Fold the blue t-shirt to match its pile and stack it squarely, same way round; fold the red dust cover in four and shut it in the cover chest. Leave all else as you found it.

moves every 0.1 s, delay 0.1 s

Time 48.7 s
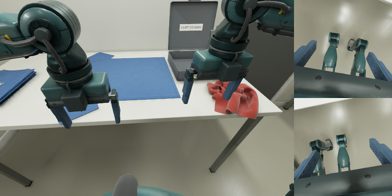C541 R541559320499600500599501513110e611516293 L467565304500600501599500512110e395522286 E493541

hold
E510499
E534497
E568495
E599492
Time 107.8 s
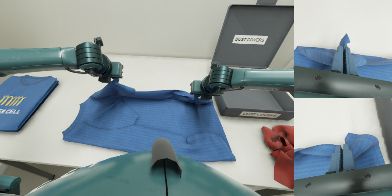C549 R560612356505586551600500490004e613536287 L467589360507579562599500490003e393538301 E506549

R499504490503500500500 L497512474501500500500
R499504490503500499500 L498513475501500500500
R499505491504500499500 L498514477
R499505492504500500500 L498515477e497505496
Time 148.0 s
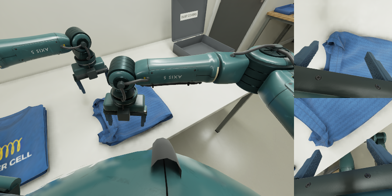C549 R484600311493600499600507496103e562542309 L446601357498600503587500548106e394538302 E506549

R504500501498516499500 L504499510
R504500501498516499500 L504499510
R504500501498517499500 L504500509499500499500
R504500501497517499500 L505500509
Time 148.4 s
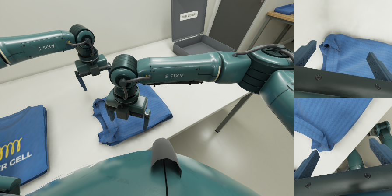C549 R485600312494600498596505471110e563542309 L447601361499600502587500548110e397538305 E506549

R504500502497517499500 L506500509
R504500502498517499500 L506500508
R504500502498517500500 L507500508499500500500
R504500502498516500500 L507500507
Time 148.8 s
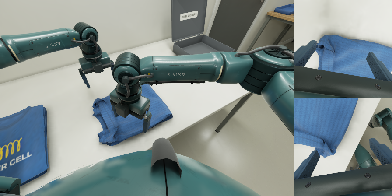C549 R487600312495600495584502446110e564543309 L450600365499600501587500548110e401539308 E506549

R504500502498516500500 L508500507499500499500
R503500502498517500500 L509500507
R503501502498517501500 L509501506
R504501503499516502500 L511501506
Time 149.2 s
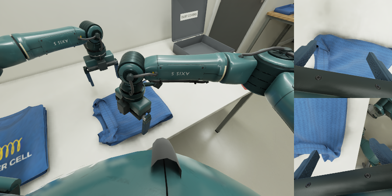C549 R489600313493600494568500427110e567543308 L454601368500600499588500548110e406539310 E506549

R504501504500516503500 L513501507
R503502503499517503500 L514502507
R503503503499517503500 L514504507
R503503504499517503500 L515504508
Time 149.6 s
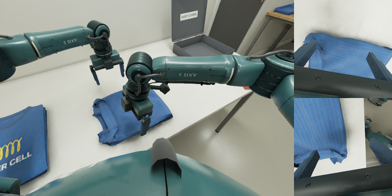C549 R490601315487599495547501412110e571545308 L459601371500600499588500548110e411540313 E506549

R503503504499517503500 L516504508
R503503504499517503500 L516505507
R502503504500517502500 L515506506
R502504504500517502500 L515507505
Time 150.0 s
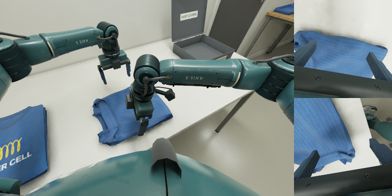C549 R492602317482598498522502403110e575547307 L466604374501600499587500548110e418541316 E506549

R502505504499516503500 L514507505
R503505504499516503500 L513506504
R502504504499517503500 L512506503
R501505504499517503500 L510507502
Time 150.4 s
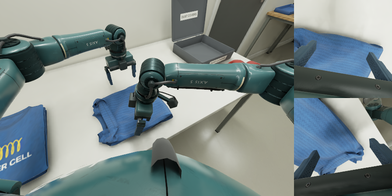C549 R493604318478598502497501400110e578549306 L472606376501600499587500548110e425543318 E506549

R501505504499517502500 L508508501
R502505504500517502500 L507508500
R501505504501517503500 L508508499
R501506503501517503500 L508509499
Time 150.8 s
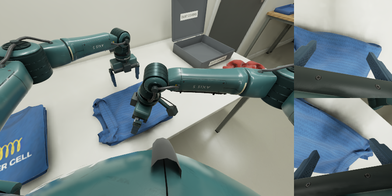C549 R493607320475597508471500404110e581551305 L476610376501600499587500548110e429545319 E506549

R501507503502517502500 L507510498
R501508504502517502500 L507511497
R500509504502516502500 L507511496
R500510504501516502500 L506510496
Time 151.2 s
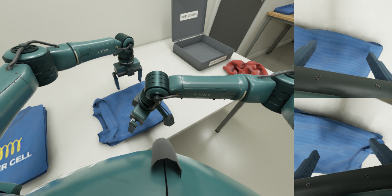C549 R494610322475595517447501415110e582554304 L479614375501600499587500549110e431547319 E506549

R500510504501517502500 L505508497
R500510504502517502500 L504508497
R499511503502517502500 L503507497
R499512503502517502500 L502506497
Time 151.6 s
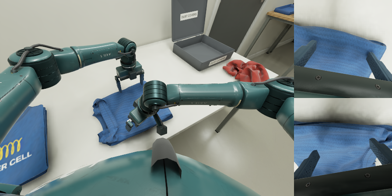C549 R494614324478594525427501432110e581558303 L481618374501600499587500549110e433549319 E506549

R499512504502517502500 L501504498
R499511504502516502500 L501503498
R500507502501510501500
hold
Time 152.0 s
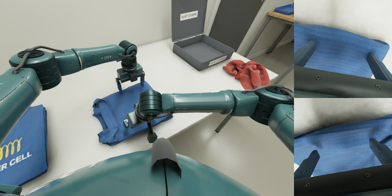C549 R493620325482593532413500451110e578564302 L482620373501600499587500548110e433550319 E506549

hold
hold
R499502501 L500502500
R499507502 L499507500501501501500
R500511503500499500500 L499511500
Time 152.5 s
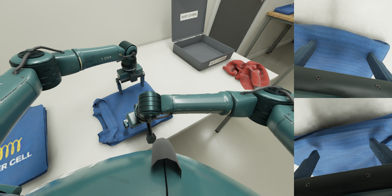C549 R493620325482593533412500452110e578564302 L482621373500600499587500548110e433550319 E506549

R500511503 L499511500
R500509502 L499509500
R499505501 L500506500
R499502501 L500503500
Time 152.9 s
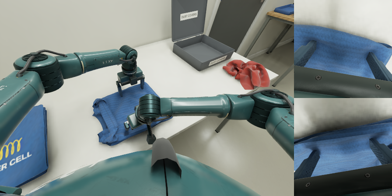C549 R493625326482593533413500451110e577566301 L482625373500600500588500548110e433552318 E506549

R500502501 L500502500
L499502500
R500502501 L500502500
R499502501
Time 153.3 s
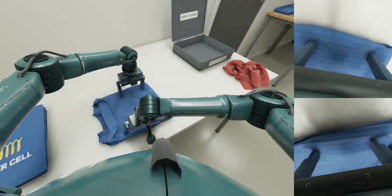C549 R493625327482593533413500451110e577567301 L482626373500600500588500548110e434553318 E506549

R499502500 L500502500
R500502500
hold
R500501501 L500502500
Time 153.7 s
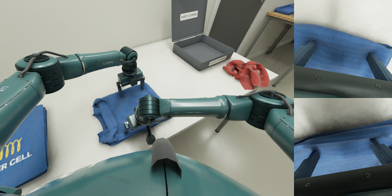C549 R493626327482593533413500451110e577567301 L482626373500600500588500548110e434553318 E506549

hold
R499502501
L499502500
R500501500
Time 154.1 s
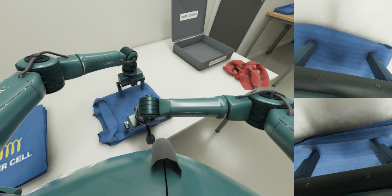C548 R493627327482593533413500451109e577567301 L482626373500600500588500548110e434553319 E506549

hold
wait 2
R501501501500499501500 L499502500500499500500
R502502502500498501500 L499502500500498500500
R504502503500496500500 L498502501500496500500
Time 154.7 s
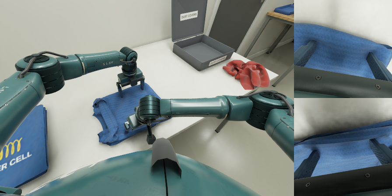C548 R493626327481593533413500451109e577567301 L482626373500600500587500549110e434553319 E506549

R506502503500495500500 L497503501500495500500
R507502504500494500500 L497503501500494500500
R508502505500494500500 L497502501500493501500
R508502506500493500500 L497502501500493501500
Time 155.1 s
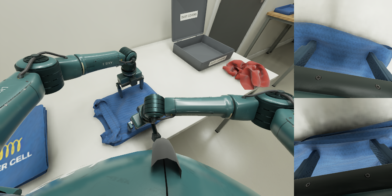C548 R495627329479592531417500444109e580566300 L481626374500600501583500555110e433553318 E506549

R509502506499493500500 L497503500500493500500
R509503505499493500500 L497503500499493500500
R509503505500493500500 L497502500499493500500
R509503505500494500500 L497502499500493500500
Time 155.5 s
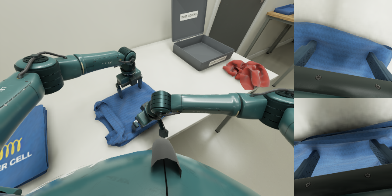C548 R499627331475593529424500436109e584565300 L480626374500600500577500563110e433553318 E506549

R508503505500493500500 L497503499500493500500
R509503505500493499500 L498503499500493500500
R509503505499493500500 L498503498500493500500
R509504505499493500500 L498503498500493500500
